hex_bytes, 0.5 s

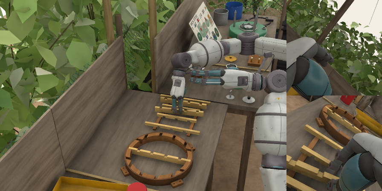R 129 1078 1478, -1 100 -6, -35 -6 -94, 7, tips 20 42 154, 35 68 155, 9 71 155. L 198 670 1137, -75 19 64, 66 29 69, 119, tips 21 13 152, 30 -130 154, 6 -130 154. Camera 1123, -3 55 83, 100 5 0

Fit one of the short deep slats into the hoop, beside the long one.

807B1F635800800800FFF80D8008008008008008008008008008007FF800800800000800800800800800800800800800
